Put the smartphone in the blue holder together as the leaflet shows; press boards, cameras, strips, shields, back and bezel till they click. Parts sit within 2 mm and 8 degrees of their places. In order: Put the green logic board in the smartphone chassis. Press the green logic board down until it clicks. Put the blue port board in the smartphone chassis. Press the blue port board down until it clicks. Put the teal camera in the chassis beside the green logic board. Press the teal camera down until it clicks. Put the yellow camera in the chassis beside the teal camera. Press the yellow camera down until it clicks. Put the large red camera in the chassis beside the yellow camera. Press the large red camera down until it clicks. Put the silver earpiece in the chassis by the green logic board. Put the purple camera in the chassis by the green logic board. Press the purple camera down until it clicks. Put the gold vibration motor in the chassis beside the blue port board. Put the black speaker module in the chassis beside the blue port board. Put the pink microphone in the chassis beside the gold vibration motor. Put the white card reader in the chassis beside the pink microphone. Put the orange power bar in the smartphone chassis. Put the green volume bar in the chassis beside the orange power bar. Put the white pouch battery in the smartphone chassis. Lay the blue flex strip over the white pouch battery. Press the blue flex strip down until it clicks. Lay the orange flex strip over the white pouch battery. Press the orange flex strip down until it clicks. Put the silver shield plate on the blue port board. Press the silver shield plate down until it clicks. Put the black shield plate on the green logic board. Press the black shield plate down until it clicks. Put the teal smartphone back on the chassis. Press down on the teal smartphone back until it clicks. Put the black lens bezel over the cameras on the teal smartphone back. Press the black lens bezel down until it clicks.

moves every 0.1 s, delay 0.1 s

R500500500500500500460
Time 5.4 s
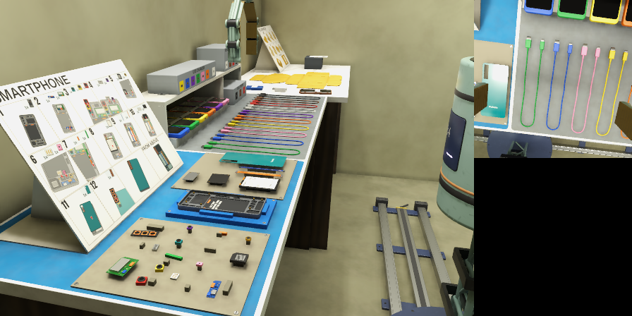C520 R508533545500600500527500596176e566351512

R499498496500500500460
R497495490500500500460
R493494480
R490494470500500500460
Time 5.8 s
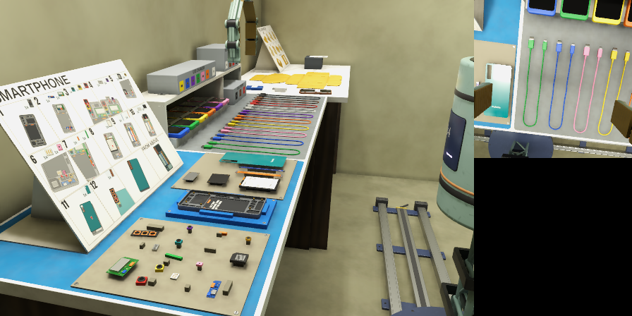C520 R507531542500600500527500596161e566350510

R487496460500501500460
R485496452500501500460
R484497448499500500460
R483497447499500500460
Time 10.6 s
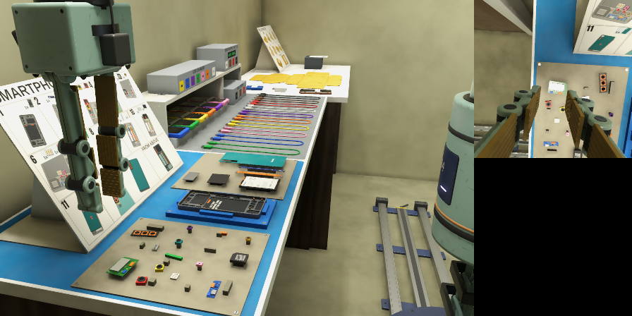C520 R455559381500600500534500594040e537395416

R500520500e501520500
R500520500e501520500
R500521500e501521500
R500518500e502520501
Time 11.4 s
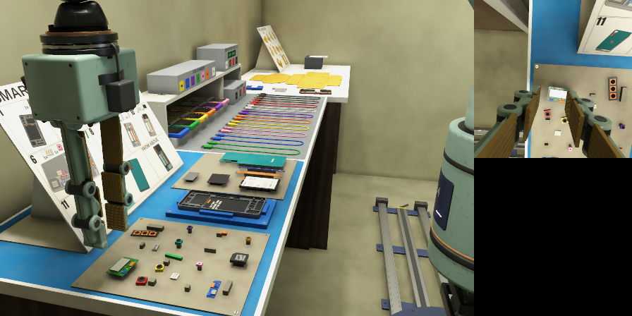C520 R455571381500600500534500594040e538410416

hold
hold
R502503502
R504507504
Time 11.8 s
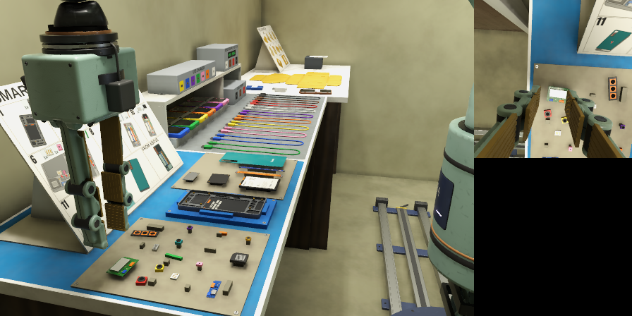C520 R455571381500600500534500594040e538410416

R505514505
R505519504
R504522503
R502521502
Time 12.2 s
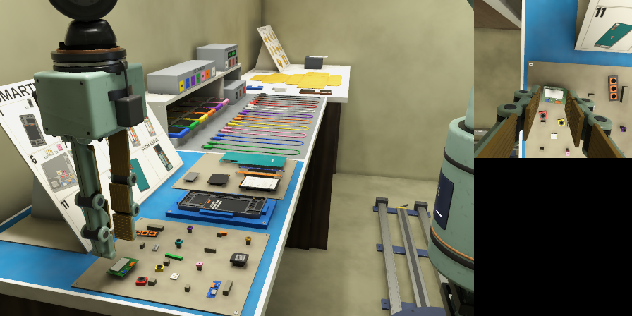C520 R457578383500600500534500594040e536411416

R501520501
R500517500
R500510500
R500503500500500501500
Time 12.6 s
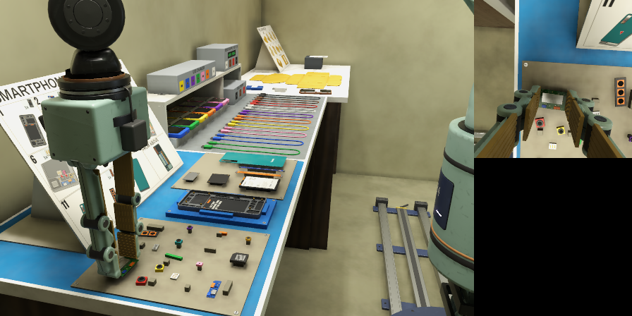C520 R458585384501600500534500594040e533415415

hold
R500501499500500500490
R500501500500500500490
R500501500500500500490
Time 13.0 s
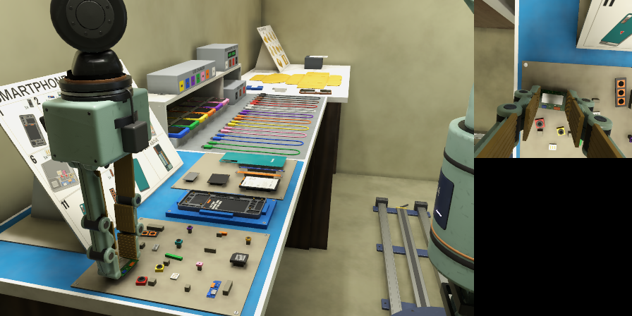C520 R458585384500600500534500594040e533415415

hold
R499501500500500500496
hold
hold
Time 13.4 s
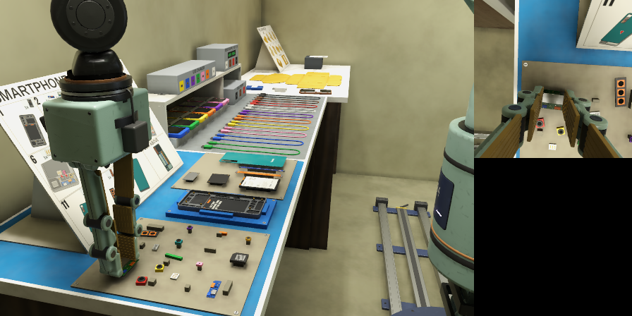C520 R458585384500600500534500594031e533415415

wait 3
R500499500
R500497501
R503491507
R507486516
R513485529499499500500
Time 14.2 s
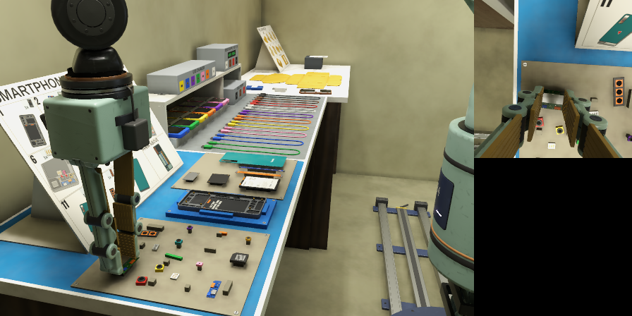C520 R458584385500600501534499594031e534414415

R518489539500498499500
R521493546500498499500
R522495549501498499500
R523497551501498499500
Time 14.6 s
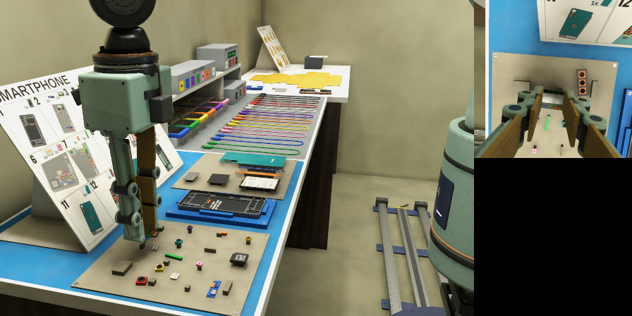C520 R465579400499600499531501595031e539405425

R523498551
R523501552502498498500
R522503550
R520505544502498499500
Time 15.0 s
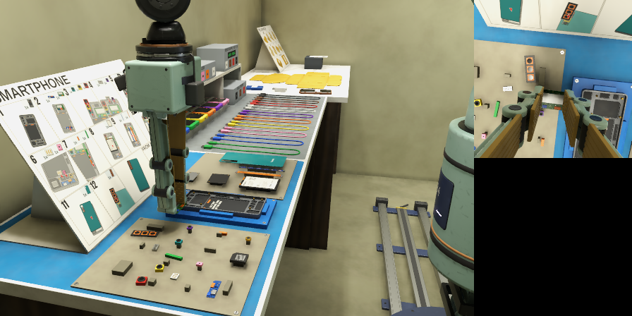C520 R475578421499600498529502596031e543398438

R517507538
R512509528502499499500
R508511520
R504509510501499499500
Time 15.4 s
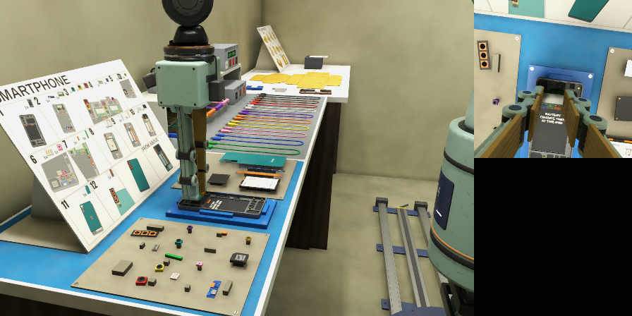C520 R482581437499600499527501596031e544396447

R502506503
R501503500
R500501499501500500500
hold
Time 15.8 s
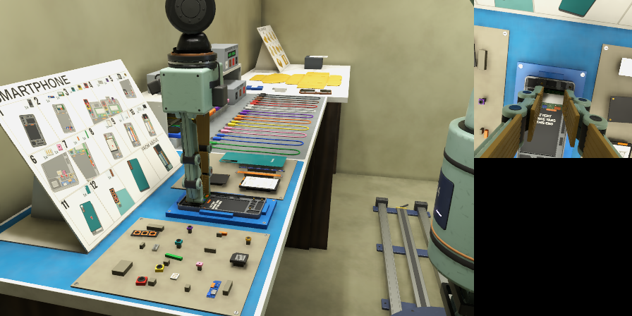C520 R483584440500600500526500597031e542397448

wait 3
R500500500500500500510
R500500500500500500503
hold
R500499500
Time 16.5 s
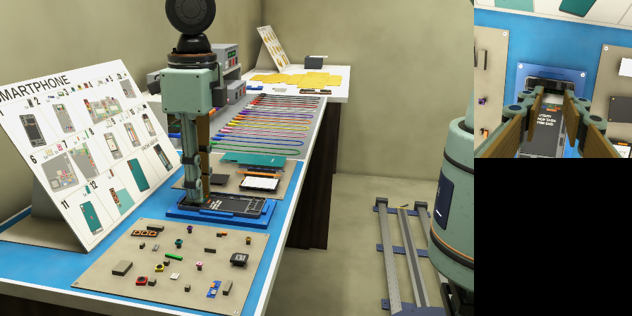C520 R483584440500600500526500597031e542397448

R500498500500500500490
R500498500500500500490
R500499500500500500475
hold
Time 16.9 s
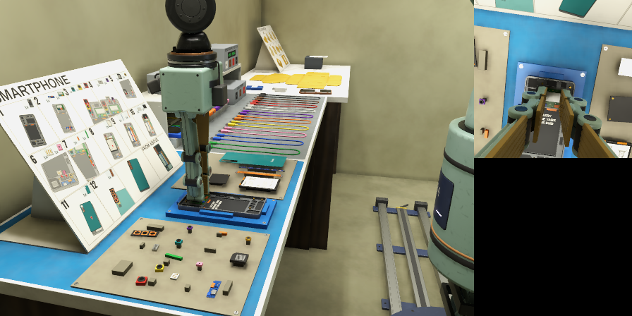C520 R483583440500600500526500597023e542397448

R500502500
R500504500
R500505500
R500505500
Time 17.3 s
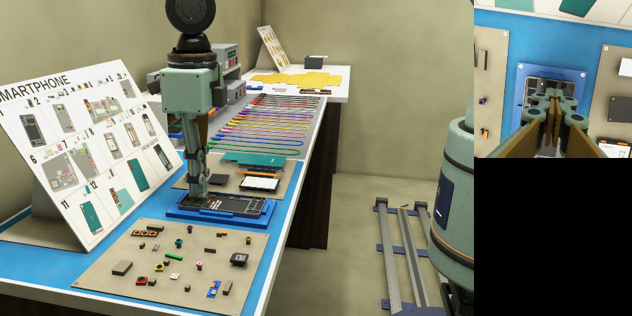C520 R483584440500600500526500597000e542397448

R500505500
R500506500
R500508500
R500509500
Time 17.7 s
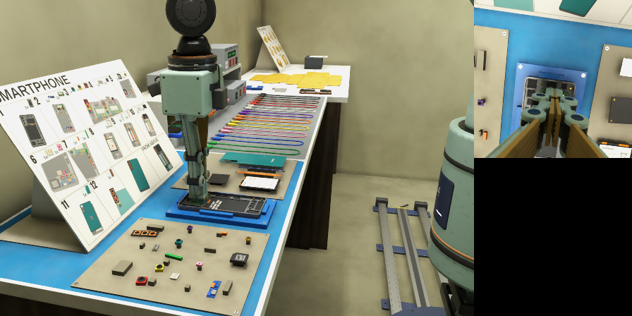C520 R483585440500600500526500597000e541398448

R500511500
R500512500
R500513500
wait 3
R500506500
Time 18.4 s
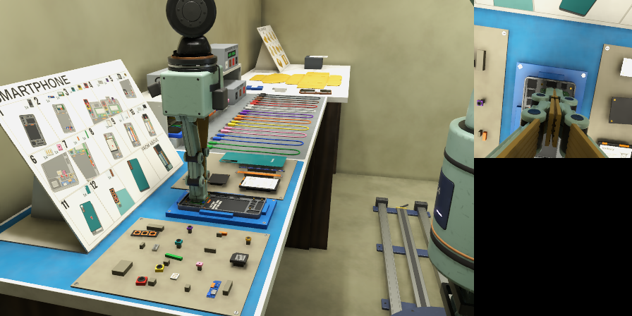C520 R483585440500600500526500597000e541398448

R500498498500500499500
R501492487499500496500
R502487473498500492540
R502488459497499488540
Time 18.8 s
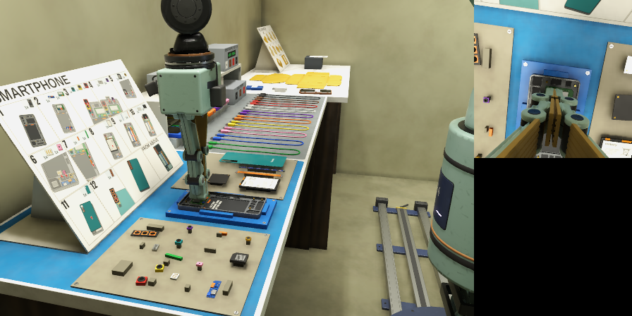C520 R483583436503600499526500596000e541398447

R503492450496499486540
R503496445495499484540
R504497444495499484540
R504499445494499484539
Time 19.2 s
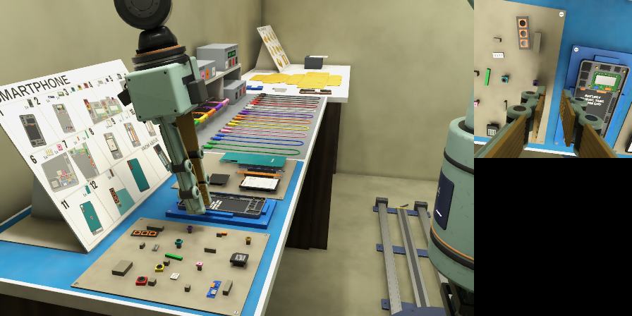C520 R485579416523597496525499597030e537403438

R505500445494500484500
R505502445494500484500
R507504445494500484500
R508505448494500485500
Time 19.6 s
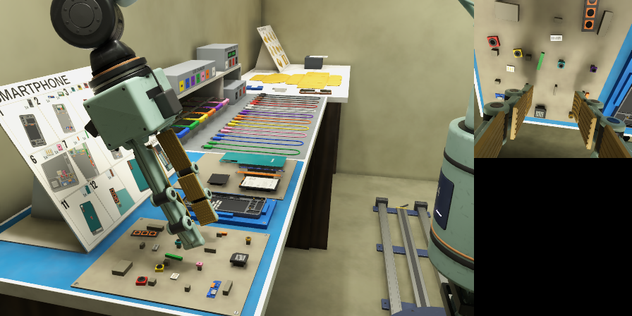C520 R487579393544589491523498597062e528416426

R508506453494500486500
R508508460495500488500
R509509469496500490500
R509509479497501494500
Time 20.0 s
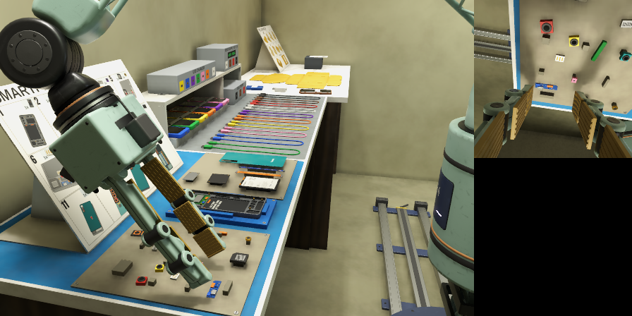C520 R490582375559580488522498598062e521431416

R507508488497501497500
R504505495
R501502499499501499500
hold
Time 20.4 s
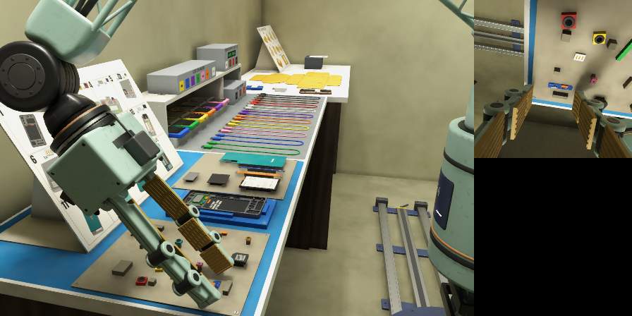C520 R493585370563577486522500598062e518437412

hold
hold
R500500500499500500460
R500500500500500500460
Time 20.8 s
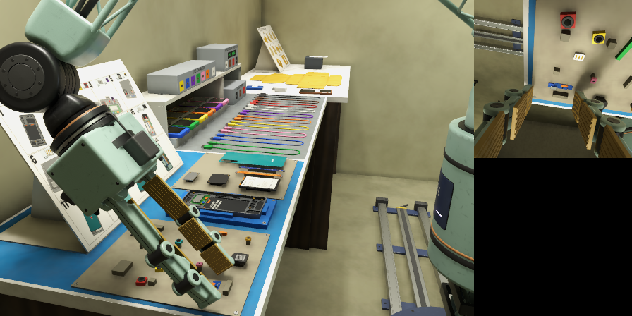C520 R493585370563576486523500597062e518437413

R500500500500500500460
hold
R500500500500500500465
hold
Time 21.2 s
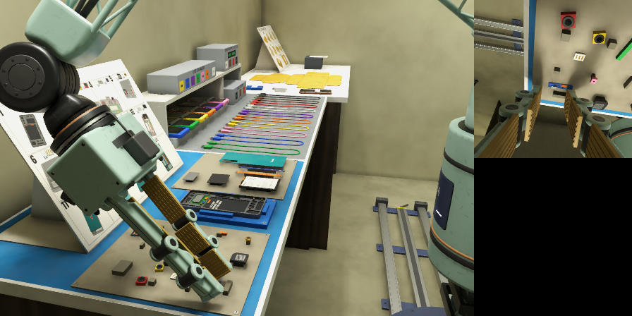C520 R493585370563576485523500597029e518437413

hold
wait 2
R501501499
R502502499
R504504499
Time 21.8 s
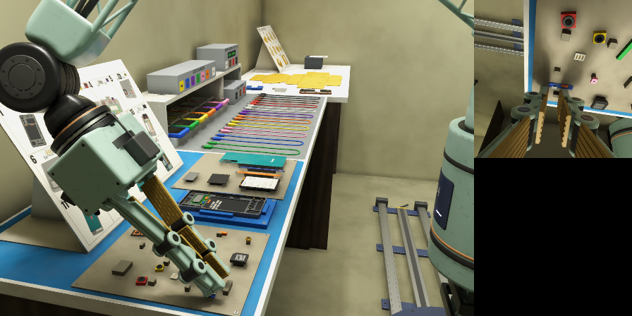C520 R493585370563576486523500597016e518437413

R505506499
hold
hold
R501501500500500500492
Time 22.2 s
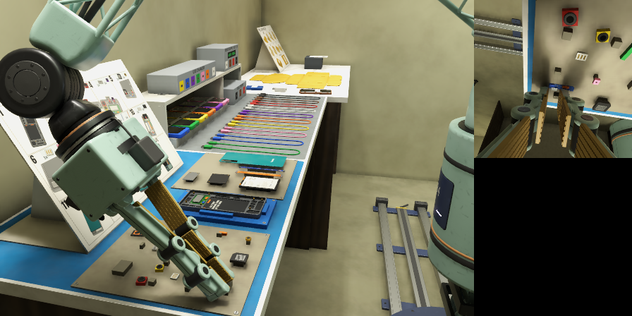C520 R494586370563576486523500597016e518437412

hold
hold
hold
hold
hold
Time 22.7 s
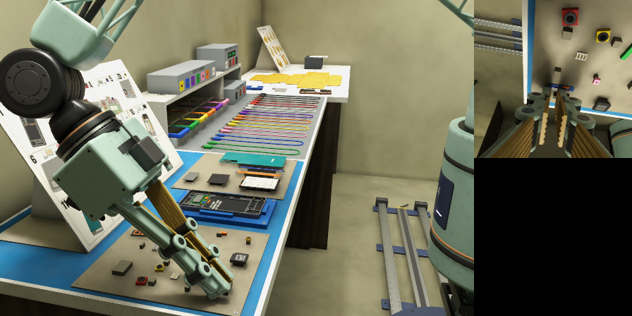C520 R494587370563576486523500597008e518437412

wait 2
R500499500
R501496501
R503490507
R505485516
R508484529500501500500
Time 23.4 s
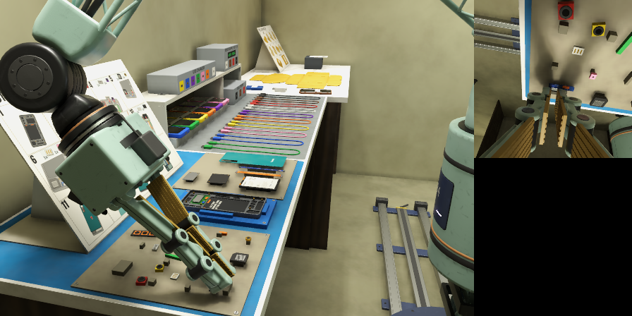C520 R495584372563576486523500597008e519436413

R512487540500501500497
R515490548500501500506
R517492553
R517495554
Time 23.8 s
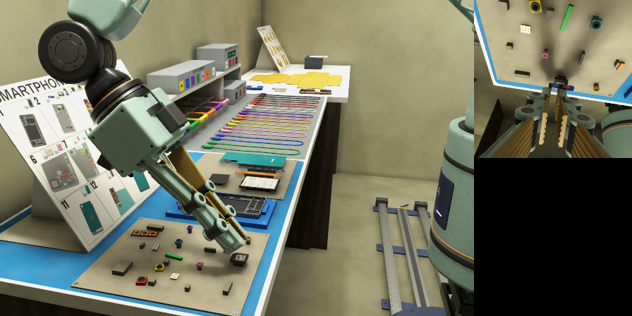C520 R501579389562577483525501597008e522426423

R517498554501499499500
R516500554
R516501553502500499500
R515503549
